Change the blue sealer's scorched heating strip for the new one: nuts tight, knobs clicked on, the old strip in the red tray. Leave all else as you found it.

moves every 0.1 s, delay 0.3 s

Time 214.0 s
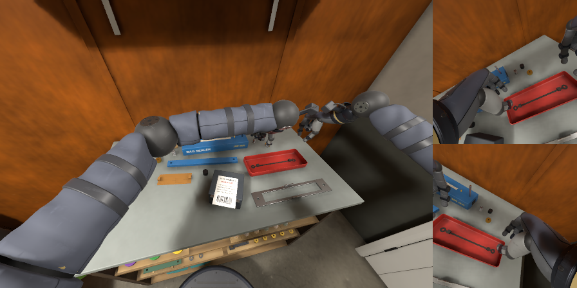C543 R587594364484599497485501599012t515527625i515566626m506544574r490540566l479539559e626564269 L545594356519598504522500402012t515472624i515434626m507456574r490460566l479461560e462553314 E500543

B500500509
B500500524
R498500501 L498500501 B501500541
B501500555
R496499501 L497500502 B501500564
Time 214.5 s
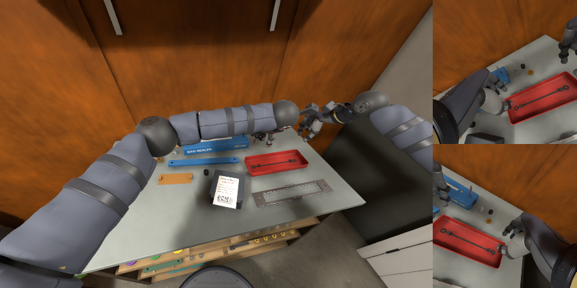C543 R587594364484599497485501599012t515527625i515566626m506544574r490540566l479539559e625564269 L545594356519598504522500402012t515472624i515434626m507456574r490460566l479461560e461553315 E500543

R498499500 L498500500 B501500567
L499499499 B501500565
R500500500 B501500559
B500500549
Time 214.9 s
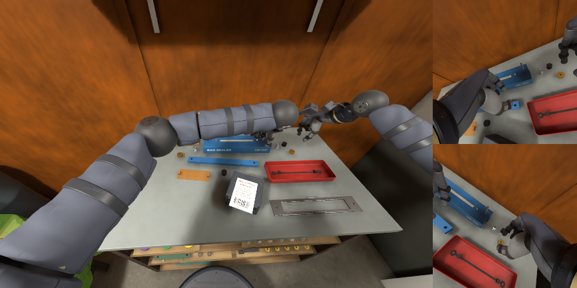C543 R586594364484599497485501599012t515527625i515566626m506544574r490540566l479539559e626564269 L545595357519598504522500402012t515472624i515434626m507456574r490460566l479461560e462553314 E500543

R501500499 B500500535
L501500499 B500500518
R502499498 L502500498
R503500499 L503500499
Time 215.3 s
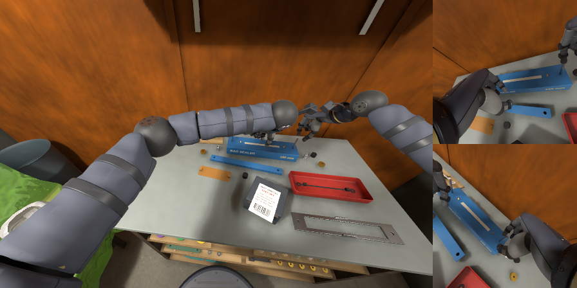C543 R586594364484599497485501599012t515527625i515566626m506544574r490540566l479539559e626564269 L545594357519598504522499402012t515472624i515434626m507456574r490460566l479461560e462553314 E500543

hold
hold
hold
L489499506500501500500
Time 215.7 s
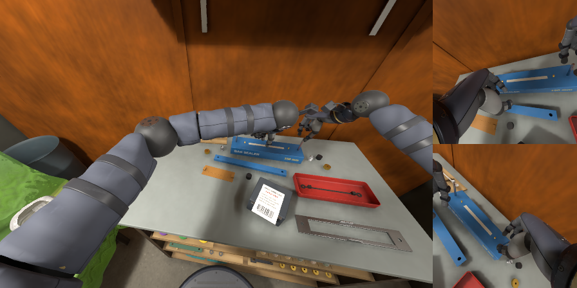C543 R587594364484599497485501599012t515527625i515566626m506544574r490540566l479539559e626564269 L545595357519598504522500402012t515472624i515434626m507456574r490460566l479461560e462553314 E500543

R499499500 L479499513500502500500
R492493503500501500500 L467502520500503500500
R483488508 L459505524500504500500
R470489514500503500500 L455506526500504500500e458504504
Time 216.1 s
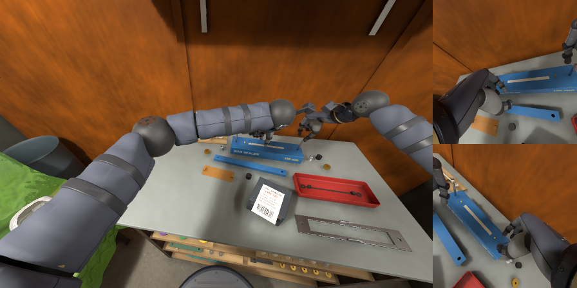C543 R587594364484599497485501599012t515527625i515566626m506544574r490540566l479539559e625564269 L541594359519598504520500402012t515472624i515434626m507456574r490460566l479461560e457553316 E500543

R459494519500504500500 L455507527500504500500e460503502
R454499521500504500500 L456508527500505500500e462504500
R453503521500505500500 L456508527499505500500
R453505522500505500500 L456507526500504500500
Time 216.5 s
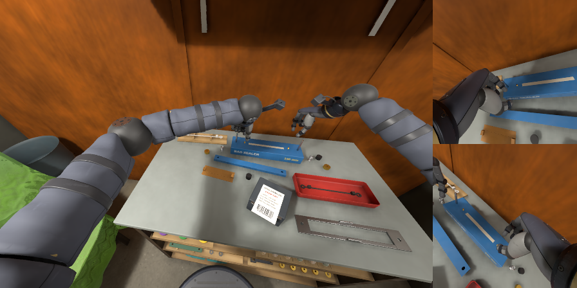C543 R575590370483599498489501599012t515527625i515566626m506544574r490540566l479539559e621565278 L523597370519598503514500401012t515472624i515434626m507456574r490460566l479461560e441555317 E500543

R453506521500505500500 L456509526500504500500
R453508521501504500500 L456510526500504500500
R453510521501504500500 L456509527500504500500e476503495
R454511521500505500500 L457510526500504501500
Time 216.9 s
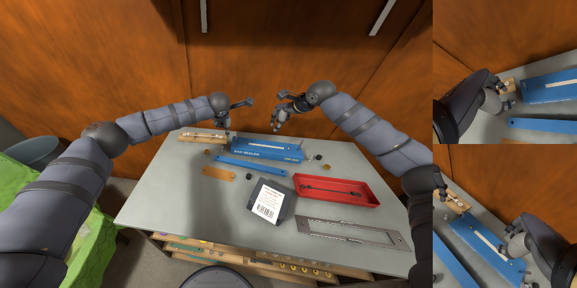C543 R555592379483599498497501600012t515527625i515566626m506544574r490540566l479539559e608567292 L504601382519598501507499400012t515472624i515434626m507456574r490460566l479461560e426558316 E500543

R455511521500505501500e463500524 L457511526501504501500
R455513521501504501500 L457513526501504500500
R455515521501504500500 L457513526500504500500
R455516520500505500500 L457514526500504500500
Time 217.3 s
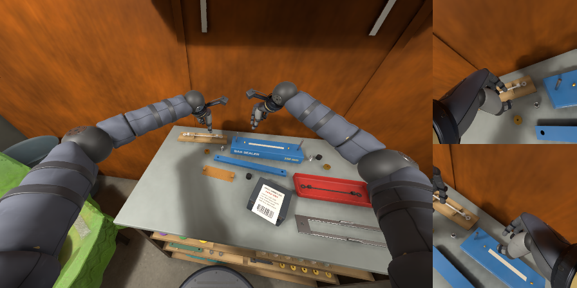C543 R532597390482598499504501600012t515527625i515566626m506544574r490540566l479539559e593568304 L483606395518598500500499400012t515472624i515434626m507456574r490460566l479461560e417560314 E500543

R456518520500505500500 L458516525500504500500
R458521519501504500500 L463518522500503500500
R460524518501504500500 L470519518500503500500
R467526515501503500500 L480518512
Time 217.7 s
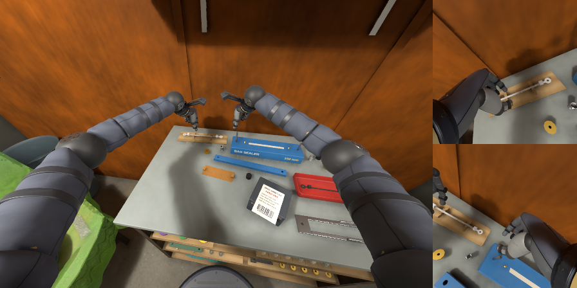C543 R515604398482598500510502599012t515527625i515566626m506544574r490540566l479539559e573569312 L467611405519598498495499400012t515472624i515434626m507456574r490460566l479461560e414564313 E500543

R474527512501502500500 L490515506501501501500
R485522507501502500500 L497509502
R494516503
R500509501
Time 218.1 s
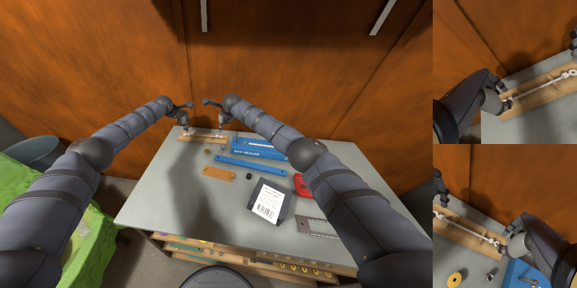C543 R501615405482598501514501599012t515527625i515566626m506544574r490540566l479539559e553571314 L457619411518598497492499400012t515472624i515434626m507456574r490460566l479461560e418568313 E500543

R500505500
hold
hold
hold
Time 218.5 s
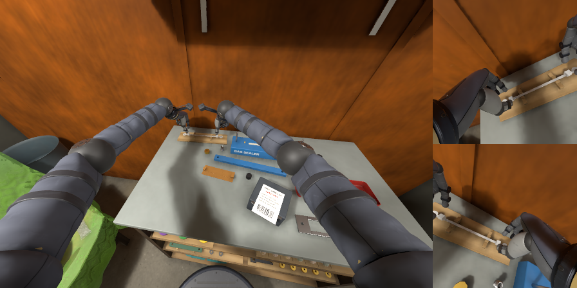C543 R499620406482598502515501599012t515527625i515566626m506544574r490540566l479539559e550572314 L457620411518598498492499400012t515472624i515434626m507456574r490460566l479461560e418568313 E500543

hold
R500500500
hold
R500504499 L500504500
R500513499 L500513500
R500517500 L500517499
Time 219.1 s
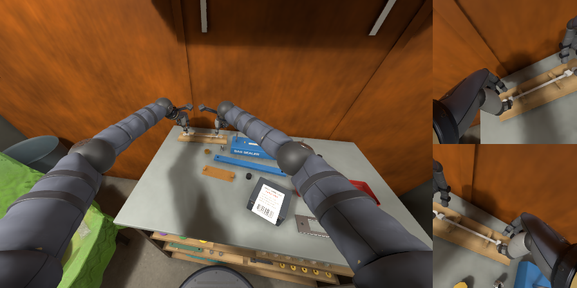C543 R499620406482598502515501599012t515527625i515566626m506544574r490540566l479539559e550573314 L457620411518598498492499400012t515472624i515434626m507456574r490460566l479461560e418568313 E500543

R500516500 L500515499e502504501
R500510499 L500509500
R500504499 L500504500
hold
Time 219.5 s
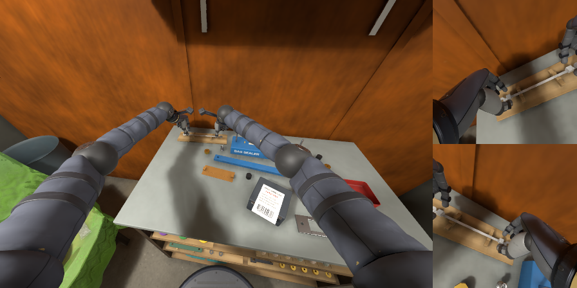C543 R499626406482598502515501599012t515527625i515566626m506544574r490540566l479539559e549575313 L457626411518598498492499400012t515472624i515434626m507456574r490460566l479461560e419570313 E500543

hold
Rt500506500i501493500 Lt500495500i501507500
hold
Rt500506500i501493500 Li501507499
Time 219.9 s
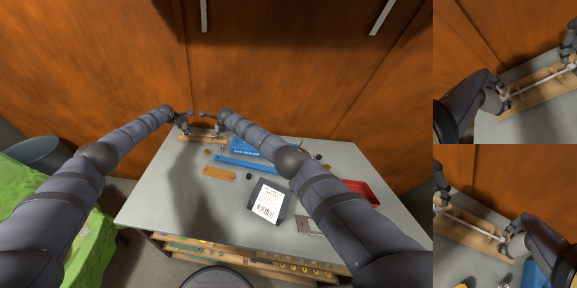C543 R499627406482598502515501599012t515527625i515566626m506544574r490540566l479539559e549576313 L457627411518598498492499400012t515472624i515434626m507456574r490460566l479461560e419571313 E500543

Rt500506500i501493500 Lt500496500i501507499
Rt500506500i501493500 Lt500496500
Rt500504498i501494498 Lt500498499i500502499
Rt501511496i502489495m500500498r500501498l500500498 Lt501492497i501508497m500500499r500500498l500499498
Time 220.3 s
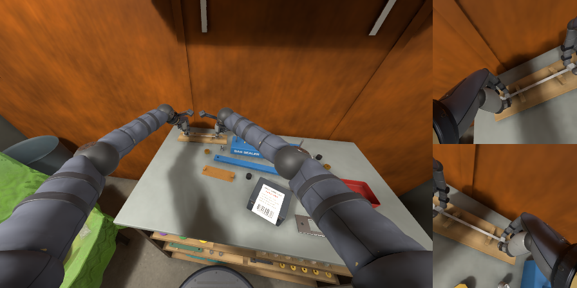C543 R499627406482598502515501599002t515534625i516558626m506544574r490540566l479539559e549576313 L457627411518598498492499400003t515467624i516442626m507456574r490460566l479461560e419571313 E500543

Rt502517493i503483492m500500497r500500497 Lt501486495i502514495m500500497r500500497l500500497
R500497500t502518493m500500497r500500497l501500497 L500497499t502484494i503515494r500500497l501500497
R499492500t501518494i502482493m500500497r500500497e502492502 L500492499t502484495i503516494m500500497r500500497l501500497
R499488500m500500497r500500497l501500498e503492502 L500489500m500500497r500500497
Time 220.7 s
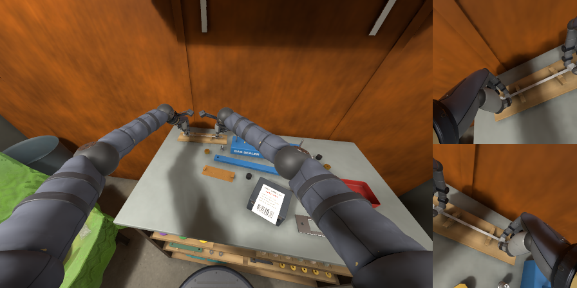C543 R499627406482598502515501599000t516535624i517557626m506544572r490540564l479539558e549576313 L457627411518598498492499400001t515466624i516444625m507456573r490459564l479461558e419571313 E500543

R500487500t502517494m500500497r500500497l500500498 L501488500m500500497r500500497l500500498
R500491500 L501491500m500500497r500500497l500500498
Rm500500497r500501497l500500498 L500495500
Lm500500497r500499497l500499498
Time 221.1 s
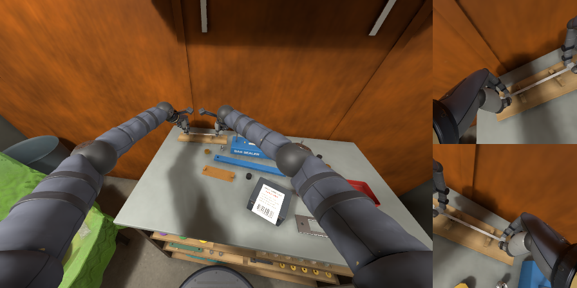C543 R499623406482598502515501599000t515536624i516557626m506544569r490540561l479540555e550573314 L457623411518598498492499400000t515465624i517444625m507456569r490460561l479461555e418569313 E500543

R500500499m500500497r500501498l500501498
Lm500500497l500499498
Rm500500497r499501498 Lm500499498r499499499l500499499
R503495499500499500500 L504496497
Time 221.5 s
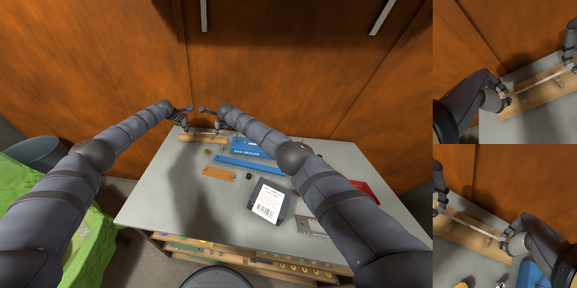C543 R499622406482598502515501599000t515535624i516557626m506544566r490541558l479540553e550573314 L457622411518598498492499400000t515465624i517444625m507456565r491459557l479460552e418568313 E500543

R509487496500498500500m500501499r500501499l500501499 L509488493500498500500
R514480494500497501500 L514480489500497500500m500500499r500498499l500499499
R519478492500496501500 L519477485500497500500
R520479491500496500500 L520478484500496500500
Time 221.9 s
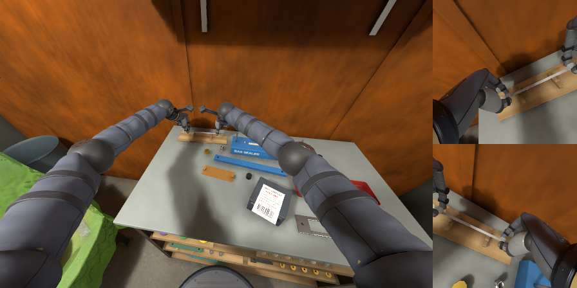C543 R501619405482598502514501599000t515535624i516557626m506545563r490542556l478541552e554573314 L459620410518598498493499400001t515465624i517444625m507455563r490458557l478459551e416567312 E500543

R520480490500496500500 L521480484500496500500
R520480491499495500500 L520480485500496500500e497485501
R521480491499495500500 L521480484499496500500e500487501
R521480490500495500500 L521479484499495500500e503490502
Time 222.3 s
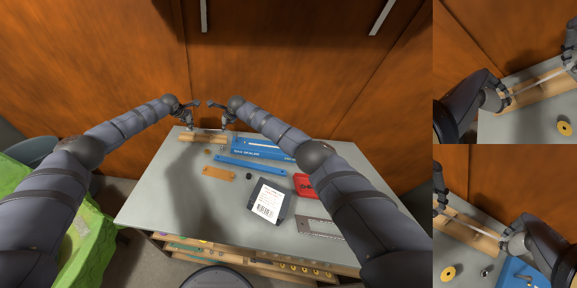C543 R509610401482598501508500600001t515535624i516557626m506545563r490542556l478541551e566571313 L467610403518598500499500400001t515465624i517444625m507455562r490457556l478458551e412563312 E500543

R521481490500496500500 L522480483500495500500e503490502
R521482491499496500500 L522481484500496500500e504489502
R521481491500495500500 L522482484500496500500
R519484491500496500500 L520485485500496500500
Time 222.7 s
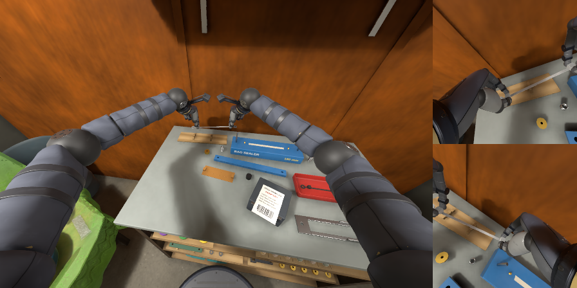C543 R518602397482598500501500600001t515535624i516557626m506545563r490542556l478541551e577569311 L476602396518598501506500400001t515465624i517444625m507455562r490457556l478458550e412558313 E500543

R516490493499497500500 L517489487499497500500
R510494496500497501500 L511494492499498500500
R504498498 L504498497
hold
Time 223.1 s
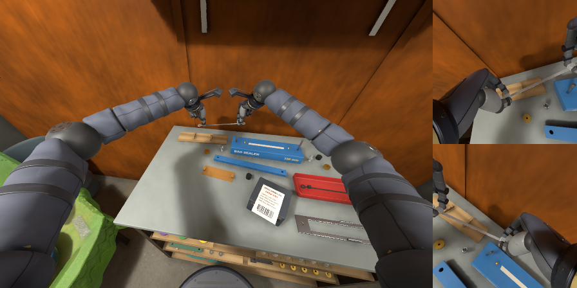C543 R526596393482598498495501600001t515535624i516557626m506545563r490542556l478541551e585567308 L484595390518598502512499401001t515465624i517444625m507455562r490457556l478458550e415555314 E500543

hold
hold
hold
B500500499
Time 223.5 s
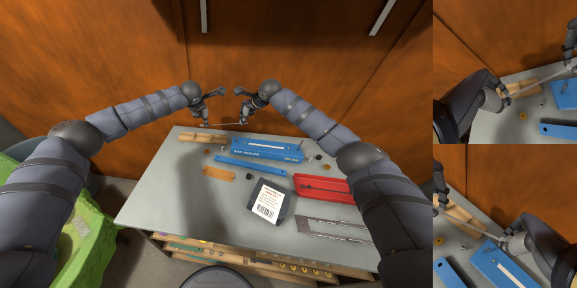C543 R527595393481598499494500600001t515535624i516557626m506545563r490542556l478541551e586568307 L485595389518598501513499401001t515465624i517444625m507455562r490457556l478458550e416554314 E500543

B500500490
B500500474
R502500500 L502500499 B500500456
R504500500 L505500499 B500500444
R504500499 B500500437
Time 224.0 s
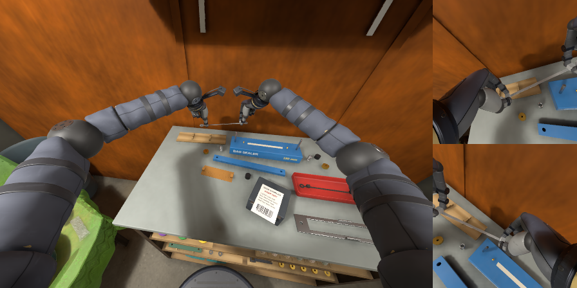C543 R527595393482598499494500600001t515535624i516557626m506545563r490542556l478541551e587568307 L485595389518598501513499401001t515465624i517444625m507455562r490457556l478458550e417555314 E500543

B500500436
B500500442
L499499500 B500500454
B500500470
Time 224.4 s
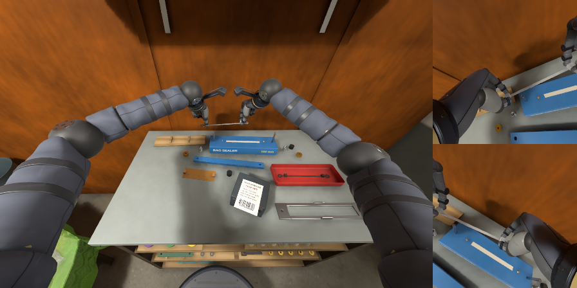C543 R528595393481598498494500600000t515535624i516557626m506545563r490542556l478541551e586568307 L486595389518598501513499401001t515465624i517444625m507455562r490457556l478458550e416555314 E500543

R498500500 L498500500 B500500487
R496500501 L496500500
hold
hold
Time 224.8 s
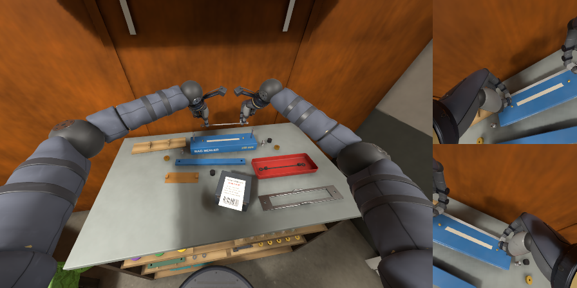C543 R527595393481598499494500600000t515535624i516557626m506545563r490542556l478541551e586568307 L485595389517598501513499401001t515465624i517444625m507455562r490457556l478458550e416555314 E500543

hold
hold
R499508500 L499508500
R498517500 L498518499
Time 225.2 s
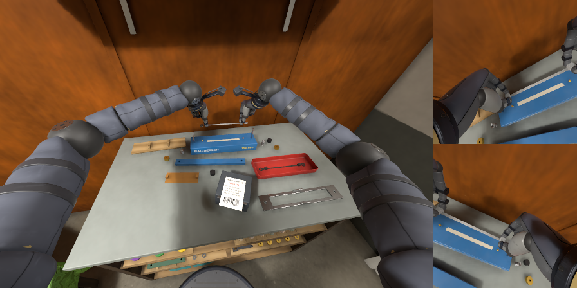C543 R527595393481598499494500600000t515535624i516557626m506545563r490542556l478541551e586568307 L485595389518598501513499401001t515465624i517444625m507455562r490457556l478458550e416555314 E500543

R498525499 L498526499
R499529499 L499529500500500499500
R499530500t503517494r499501499 L499529500
R499527500 L499527499
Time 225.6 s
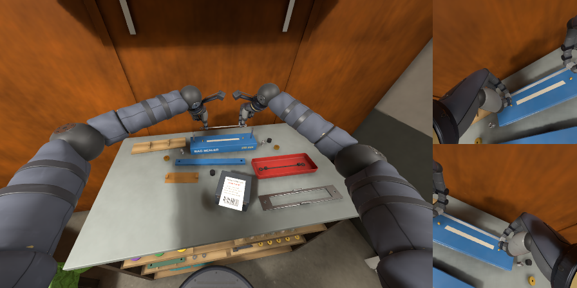C543 R527602393481598498494500600000t515535624i516557626m506545563r490542556l478541551e586571307 L485602389518598501513499401001t516465624i517444625m507455562r490457556l478458550e415558314 E500543

R499519499500500499500 L499520499
R500512499 L500512500
R500506500 L500506500e500499500
R500503500 L501503499
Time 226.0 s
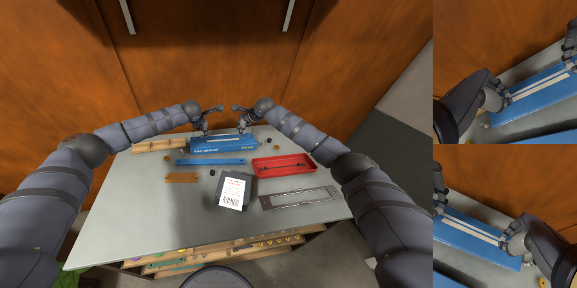C543 R526613393482598498494501600001t515535624i516557626m506545563r490543556l478542551e585576305 L484613389519598501513499401001t516465624i517444625m507455562r490457556l478458550e415564313 E500543

L500500500
hold
L500500500
hold
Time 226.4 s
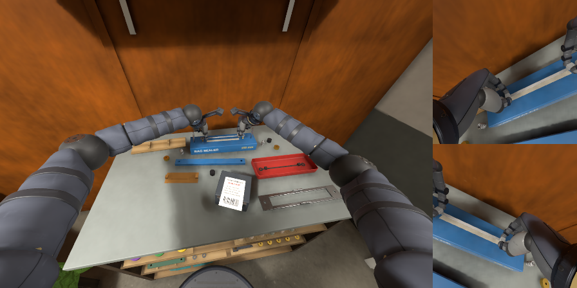C543 R526615393482598498494501600001t515535624i516557626m506545563r490543556l478542551e585577305 L484615389518598501513499401001t516465624i517444625m507455562r490457556l478458550e415564313 E500543

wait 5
R501502500 L501502500
R501505500 L502505500
R501507500 L502507499
R500507499 L501507500
R500507499 L500506500
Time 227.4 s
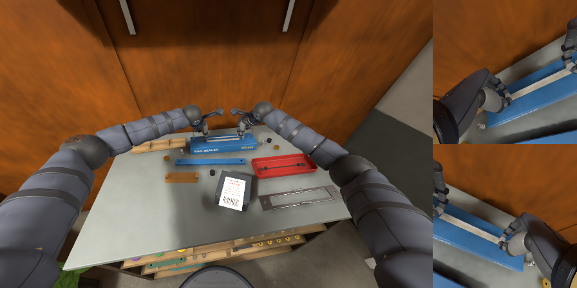C543 R527616393482598498494501600001t515535624i516557626m506545563r490543556l478542551e585578305 L485616389518598501513499401001t516465624i517444625m507455562r490457556l478458550e415565313 E500543

R500506500 L500505500
R500504500 L500504499
Lt503485495i502516493
hold
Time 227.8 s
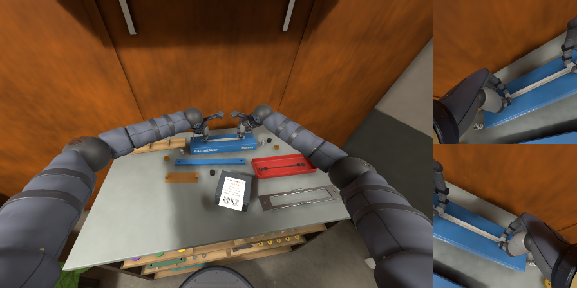C543 R527619393482598498494500600001t515535624i516557626m506545563r490543556l478542551e585579305 L485619389518598501513499401001t516465624i517444625m507455562r490457556l478458550e416566313 E500543

R500500500 L500500500
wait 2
Rt502509498i502490497 Lt501492498i501508497
Rt501500500i500499500 Lt500499500i500500501
Rt500499500i500501500 Lt500501500i500499500
Rt500498500i499503500 Lt501503500i500498500
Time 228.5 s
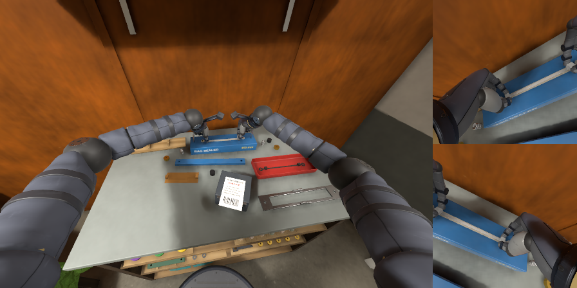C543 R527619393482598498494501600001t515535624i516557626m506545563r490543556l478542551e585579304 L485619389518598501513499401001t516465624i516444625m507455562r490457556l478458550e416567313 E500543

Rt500497499i499504499 Lt501504500i500497499
Rt500493499i499509499m500500502r500499502l500499501 Lt500505500i499493500m500500502r500501502l500501501
Rt500495500i499507500m500497504r500498506l501497503 Lt499503500m500501507r500504504l501502505
Rm500499504r500499504l501498505 Lm500501505r500501505l500501504
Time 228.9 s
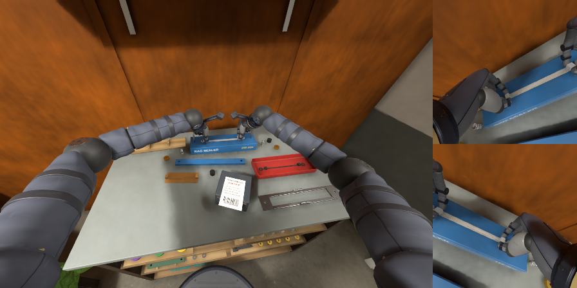C543 R527619393482598498494500600005t515533625i516559626m506545563r490543556l478542551e585579305 L485619389518598501513499401005t516468624i516441625m507455562r490457556l478458550e416567313 E500543

Rm500499507l501499503 Lm500502505r500501503l501502504
Ri500499500r501498503l500500502 Lm499502504r500499504l501501504
R500493499t500493500i500507500m500500505r501498504l500500502 L500495500t500507500i500493500l501501504
R501482499500499500500 L500488500t500508500i500492500m500500502r500500503
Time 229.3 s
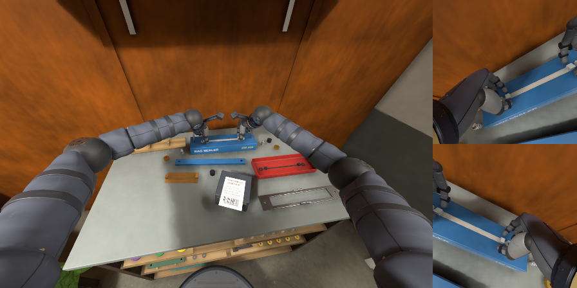C543 R527619393482598498494500600013t515527624i515567626m506543567r490541560l479539555e585579305 L485619389518598501513499401011t515472624i515435626m507456568r490459560l478460555e416567313 E500543

R504471499500497499500t500494500m500500502l501500502e506484502 L498479499m500499502
R509465499501494498500r499501501e509480502 L496472498500499501500r500501501l500500501
R516466498501490497500r499501501l500500502 L492470496500499502500m500499502r500501501
R522474497501486496500r500501501 L488472494500499503500t500501500r500501501
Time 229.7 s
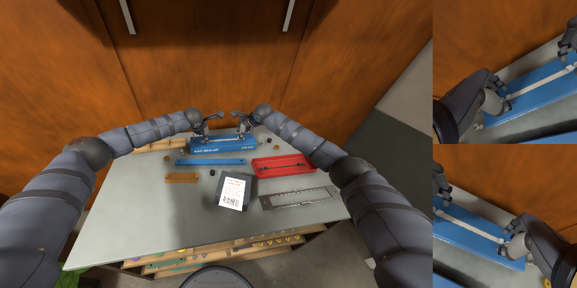C543 R527614393482598498493501600022t515521624i515573626m506543573r491539564l478539557e586576305 L485616389519598501513499401020t515478624i515428626m506458572r490459564l479461559e415565313 E500543

R525482497502483495500r500500501 L482477492500498505500m500499501r500500501
R527490497503483495500r500500501 L476482489500496506500
R527495497503483495500 L471488487500496507500e480487492
R526498496503483495500 L467493485500496508500e479489491
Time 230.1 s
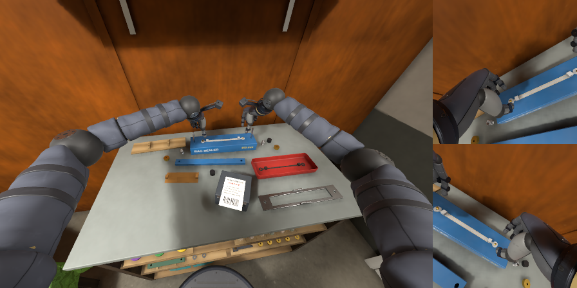C543 R535601392488599498476499597024t515520624i515574626m507543574r490540565l478539559e592570304 L480604387515599502515500401023t515480624i515426626m506457574r490460566l479461560e411558312 E500543

R526501496504483495500 L465500484499495508500e479494490
R527505496504483495500 L464505484499495508500e479498489
R527507497504482495500 L465509485499495508500e479499488
R527509497504482496500 L466513485498496508500e482501489
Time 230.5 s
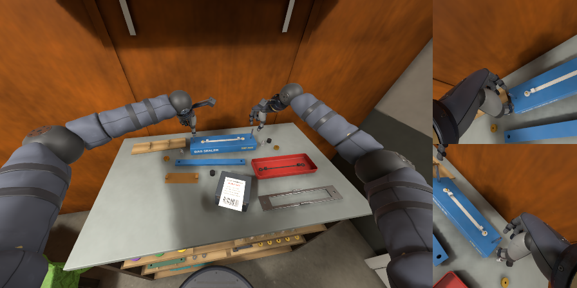C543 R547600390496600500452498588024t515520624i515574626m507543574r490540566l478539559e598569300 L467600381504600503521502402024t515480624i515426626m506456574r490460566l479461560e402555309 E500543

R527512496504483496500 L467516485498496508500e483502489
R527514496505483497500 L468519486499496508500
R527517496505483497500 L471523488499496507500
R528520496505483497500 L474526489499496506500
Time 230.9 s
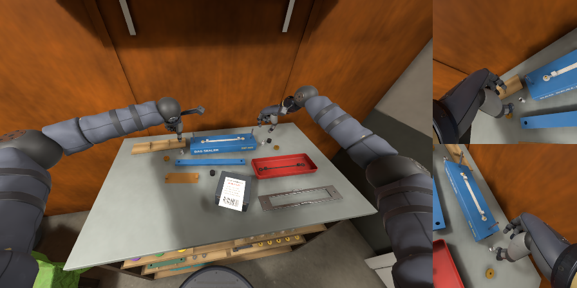C543 R559603389502600506431497572024t515520624i515574626m507543574r490540566l478539559e602571297 L451604374492600501527503404024t515480624i515426626m506456574r490460566l479461560e393555303 E500543

R526526496505484497500 L480527491499497505500
R522531496505486498500 L486527494499498503500
R516530497504490499500 L492522496499499502500
R509523499502495499500 L496515498
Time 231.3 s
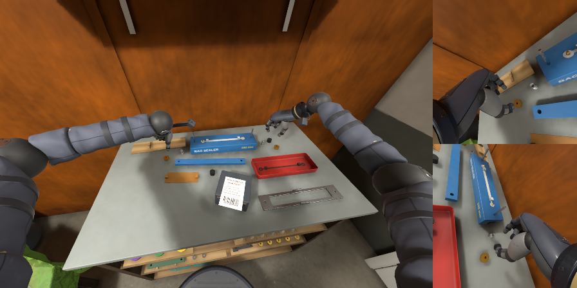C543 R570611387504599514415496552024t515520624i515574626m507543574r490540566l478539559e605574293 L439614369483598499533505406024t515480624i515426626m506456574r490460566l479461560e388559300 E500543

R503513500 L499509500
R500506500 L500505500
R499502500500499500500 L500502500
hold
